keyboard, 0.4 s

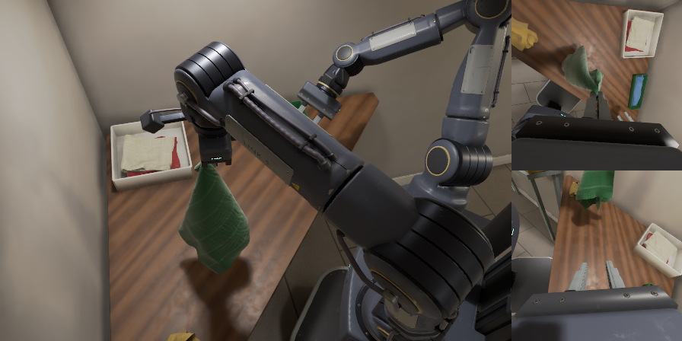R 140 692 686, -55 64 -53, -81 -26 52, 34. L -55 499 429, -4 96 27, -15 -27 95, 2. Base. Camera 889, 3 78 62, 100 -4 0

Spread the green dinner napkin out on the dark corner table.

L> d28 r30 w28 i2 q14 l6
